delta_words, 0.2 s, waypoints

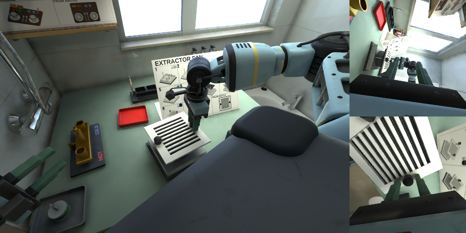R 69 429 417, 0 100 0, -26 0 96, 40. L -280 326 199, 47 -1 88, -1 -100 0, 45. Base. Head -39 43. Camera 556, 0 69 73, 100 0 0

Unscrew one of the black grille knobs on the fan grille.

R right 0 tipaway 0 close 37 B500500500
